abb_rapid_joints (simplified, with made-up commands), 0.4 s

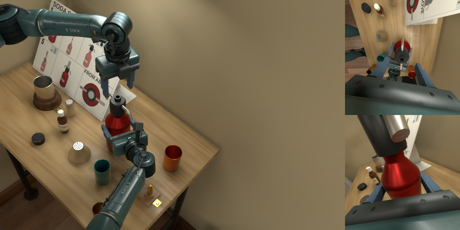R joints 49 -8 -48 41 -71 52 -88, 535 200 948, 1 97 -22, 100 -2 -1, 83. L joints 96 35 -82 79 -88 102 139, 537 197 1122, 0 0 -100, 100 8 0, 68. Torso joints 461. Base. Camera 274 -410 1792, 41 51 -76, 86 -50 13
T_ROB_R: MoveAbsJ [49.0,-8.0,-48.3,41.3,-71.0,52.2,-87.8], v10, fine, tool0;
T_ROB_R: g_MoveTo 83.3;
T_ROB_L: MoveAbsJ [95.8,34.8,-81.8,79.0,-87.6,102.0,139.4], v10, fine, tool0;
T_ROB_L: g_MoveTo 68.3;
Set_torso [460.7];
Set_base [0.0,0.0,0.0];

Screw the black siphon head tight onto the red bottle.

T_ROB_R: MoveAbsJ [49.0,-8.0,-48.4,41.3,-71.1,52.2,-87.6], v10, fine, tool0;
T_ROB_R: g_MoveTo 72.5;
T_ROB_L: MoveAbsJ [93.5,35.7,-82.5,80.9,-88.8,99.7,139.9], v30, fine, tool0;
